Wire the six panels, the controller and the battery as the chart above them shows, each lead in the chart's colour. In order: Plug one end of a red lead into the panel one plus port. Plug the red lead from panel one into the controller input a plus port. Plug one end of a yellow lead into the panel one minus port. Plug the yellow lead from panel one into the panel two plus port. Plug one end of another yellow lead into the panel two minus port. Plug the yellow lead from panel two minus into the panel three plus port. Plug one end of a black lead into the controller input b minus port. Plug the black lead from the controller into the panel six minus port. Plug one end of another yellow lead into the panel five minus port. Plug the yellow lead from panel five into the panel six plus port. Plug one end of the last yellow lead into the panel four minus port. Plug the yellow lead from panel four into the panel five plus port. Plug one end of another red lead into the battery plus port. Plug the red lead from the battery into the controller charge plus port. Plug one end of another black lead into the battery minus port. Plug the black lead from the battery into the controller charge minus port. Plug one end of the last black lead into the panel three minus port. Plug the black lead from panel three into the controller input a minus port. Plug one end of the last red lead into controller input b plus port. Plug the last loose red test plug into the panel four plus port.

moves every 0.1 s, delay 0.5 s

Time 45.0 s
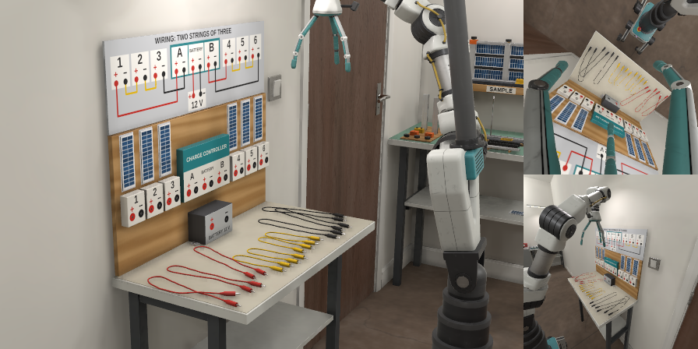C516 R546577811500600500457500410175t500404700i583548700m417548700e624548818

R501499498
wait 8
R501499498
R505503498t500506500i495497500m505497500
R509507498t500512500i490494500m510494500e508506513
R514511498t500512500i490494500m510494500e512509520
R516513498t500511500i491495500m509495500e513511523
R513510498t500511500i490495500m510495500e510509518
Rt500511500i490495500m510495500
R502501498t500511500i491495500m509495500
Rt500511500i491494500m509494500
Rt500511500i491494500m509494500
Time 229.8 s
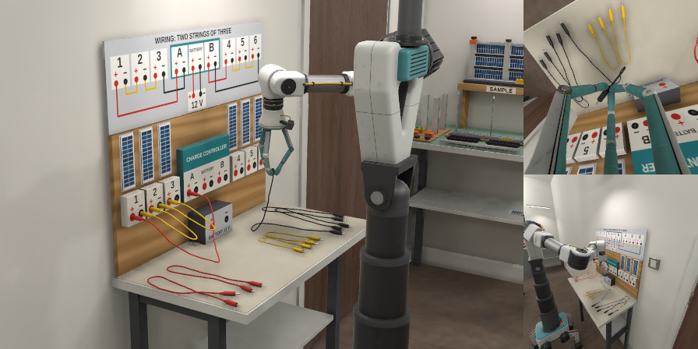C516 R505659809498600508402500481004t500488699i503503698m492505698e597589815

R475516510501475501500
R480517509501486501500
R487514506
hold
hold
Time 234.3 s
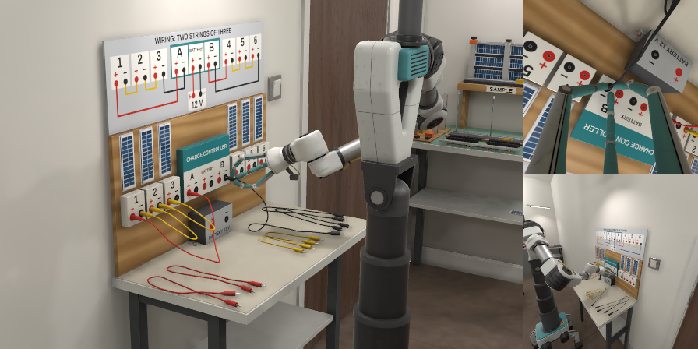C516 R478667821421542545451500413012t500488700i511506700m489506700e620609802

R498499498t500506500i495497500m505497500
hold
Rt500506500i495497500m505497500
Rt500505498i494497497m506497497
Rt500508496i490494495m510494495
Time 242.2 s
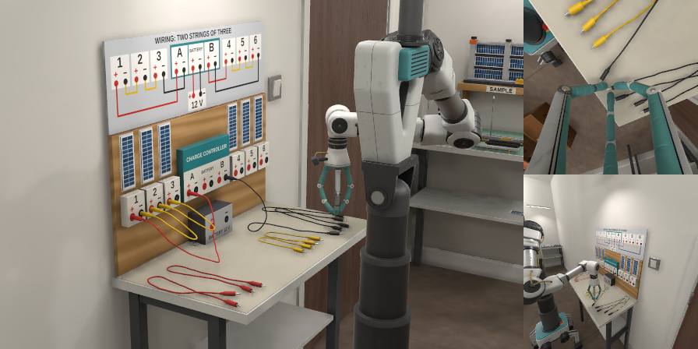C516 R556691811500600500502500600013t500487700i511507700m489506700e642619782

R499512498
R500509498
R500506499
Rt500501500i497498500m503498500
R501501499i495497500m504497500
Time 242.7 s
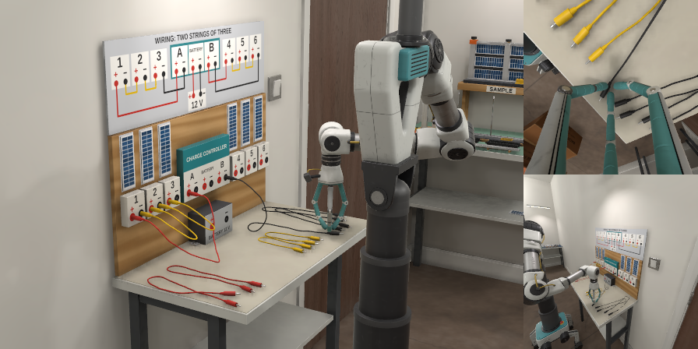C516 R551704808500600500510500600013t500487700i511507700m489506700e637626778

R500500499
Ri495497500m505496500
Ri495497499m506496499
hold
R500501498t500502499i499499500m507496499
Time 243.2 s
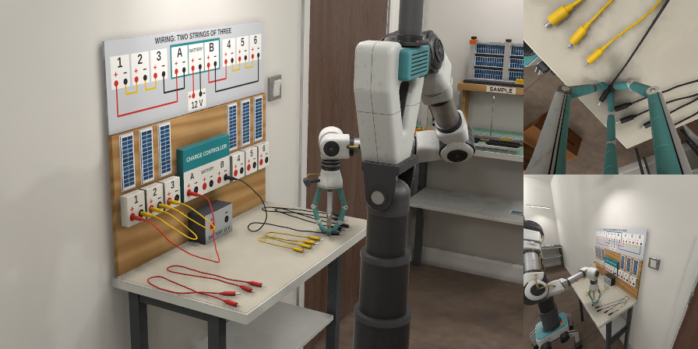C516 R551706808500600500510500600013t500487700i511506700m490507700e637627777

Rm506496499
Rt500503499i499499499m503498499
Rt500508498i493496497m507495497
Rt500511496i488493494m512492494
R500500498i490494496
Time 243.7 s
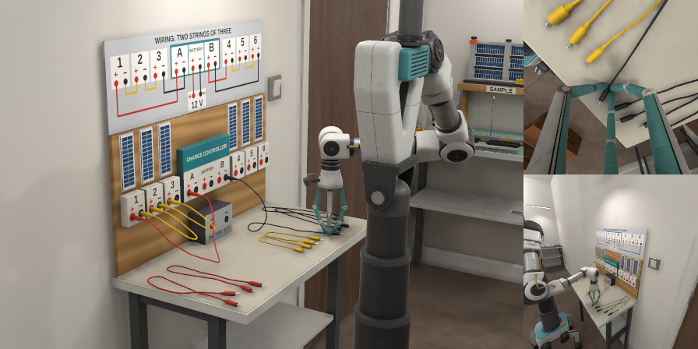C516 R551706808500600500510499600007t500486700i504503700m492506700e637627777

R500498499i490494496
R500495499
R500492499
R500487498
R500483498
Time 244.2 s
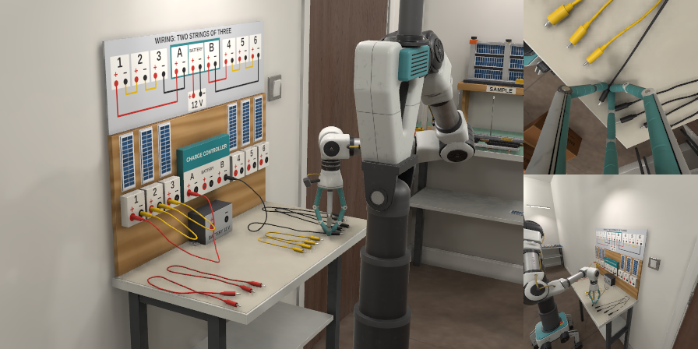C516 R551707808500600500510500600003t500488699i503502699m494505699e637627777

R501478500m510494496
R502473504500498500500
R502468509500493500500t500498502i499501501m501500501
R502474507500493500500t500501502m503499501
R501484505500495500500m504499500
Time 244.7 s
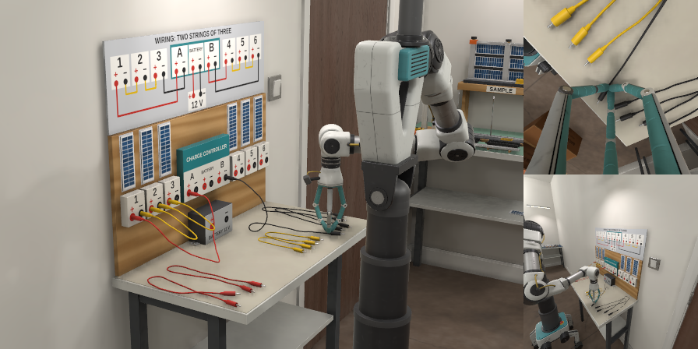C516 R551703808500600500510500600000t500492698i503500699m494503699e637626777

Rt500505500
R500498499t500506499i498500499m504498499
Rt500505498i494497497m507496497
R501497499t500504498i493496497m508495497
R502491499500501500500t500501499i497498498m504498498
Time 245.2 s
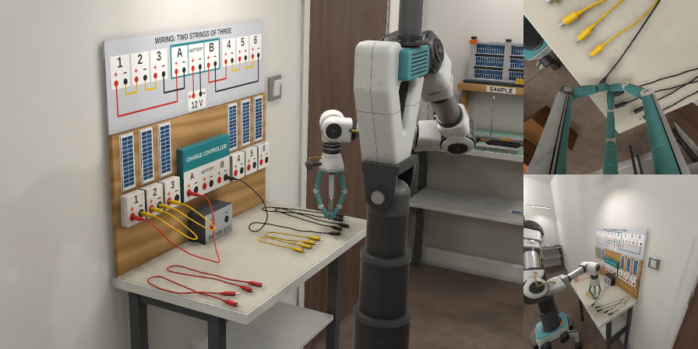C516 R552693811500600500504500600001t500491700i504501700m494503701e638622781

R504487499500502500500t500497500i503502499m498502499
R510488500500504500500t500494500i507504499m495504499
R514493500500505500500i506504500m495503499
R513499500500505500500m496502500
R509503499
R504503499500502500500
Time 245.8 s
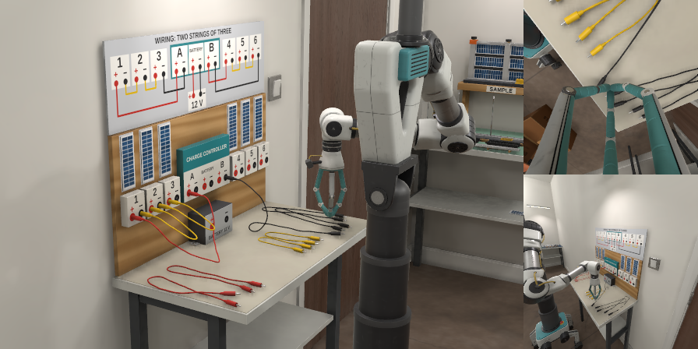C516 R552692811500600500503500600000t500493699i504502700m495503700e639621782

R502501499
hold
hold
hold
R494511494
